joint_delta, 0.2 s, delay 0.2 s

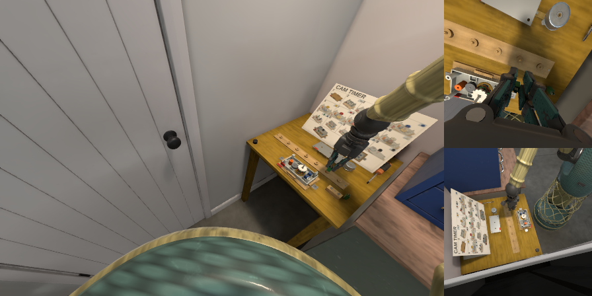R joints 150 13 -14 119 -8 -29 34, 614 -404 896, -1 -1 -100, -71 -71 1, 14. Torso joints 564. Camera 129 13 1414, 69 12 -72, 17 -98 0

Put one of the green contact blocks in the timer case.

R485439561475554479560496
